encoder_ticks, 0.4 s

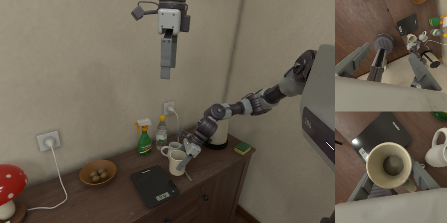R joints 7 49 -26 105 -43 -43 -107, 475 -304 113, 50 11 -86, 22 -98 0, 78. L joints 150 -16 -147 73 -16 74 -159, 511 -66 620, 0 0 -100, 0 -100 0, 104. Torso joints 920. Camera 443 465 754, 11 -89 -44, -99 -14 5
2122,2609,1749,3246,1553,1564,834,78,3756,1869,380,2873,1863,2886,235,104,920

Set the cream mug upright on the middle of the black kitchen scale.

2277,2429,1709,3082,1580,1397,877,56,3758,1869,382,2875,1862,2886,236,104,920
